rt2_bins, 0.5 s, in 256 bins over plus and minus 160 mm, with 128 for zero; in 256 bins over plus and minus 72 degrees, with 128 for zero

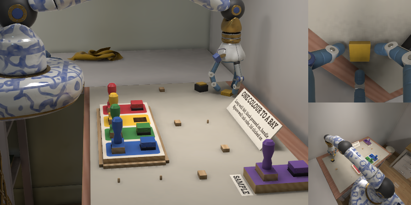R 690 84 39, 0 0 -100, -30 95 0, 51, tips 0 -34 147, 29 17 147, -29 17 146. Base. Camera 267 -1354 507, 12 94 -33, 99 -13 0

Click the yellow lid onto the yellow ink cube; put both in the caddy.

0 128 128 123 128 128 128 185 128 130 128 128 128 128 129 127 128 128 128 128
